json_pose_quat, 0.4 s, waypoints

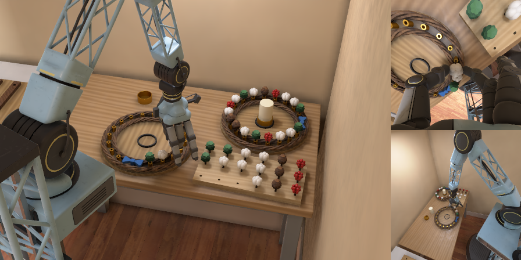R 577 13 103, 0 0 -100, -45 -89 0, 26, tips 0 -25 175, 30 99 175, 0 24 178, -30 99 175. Base. Camera -499 -821 1271, 63 44 -64, 57 -82 1
{"arm": {"position": [0.577, 0.013, 0.103], "rotation": [0.000, -0.972, 0.233, 0.002], "gripper": 0.026, "thumb": [0.000, -0.025, 0.175], "index": [0.030, 0.099, 0.175], "middle": [0.000, 0.024, 0.178], "ring": [-0.030, 0.099, 0.175]}, "base": [0.000, 0.000, 0.000]}

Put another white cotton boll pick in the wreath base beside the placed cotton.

{"arm": {"position": [0.577, 0.013, 0.096], "rotation": [0.001, -0.972, 0.233, 0.002], "gripper": 0.012, "thumb": [0.000, -0.003, 0.167], "middle": [0.000, -0.009, 0.162]}}
